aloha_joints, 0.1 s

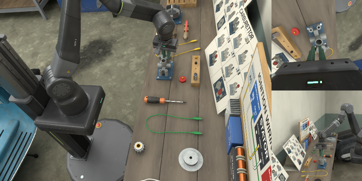R joints -36 41 84 12 52 131, 495 281 941, -4 17 -98, -98 20 8, 12. Torso joints 480. Base. Camera 635 -520 1732, -25 57 -78, 97 19 -18
[-0.626, 0.708, 1.471, 0.207, 0.909, 2.282, 0.11, 0.480, 0.000, 0.000, 0.000]

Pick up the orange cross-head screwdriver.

[-0.456, 0.645, 1.575, 0.558, 0.859, 1.944, 0.47, 0.480, 0.000, 0.000, 0.000]
